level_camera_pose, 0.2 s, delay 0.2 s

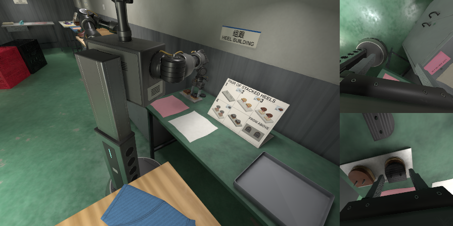R 236 667 1207, -14 98 -10, 58 0 -82, 67. L -350 483 1303, 0 100 0, 57 0 82, 110. Base. Camera 723, 2 59 81, 100 -3 0
R559667552486598490558500418067 L413621576500600500557500582110 B500500500

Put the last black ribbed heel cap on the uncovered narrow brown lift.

R560664552487599491558500418072
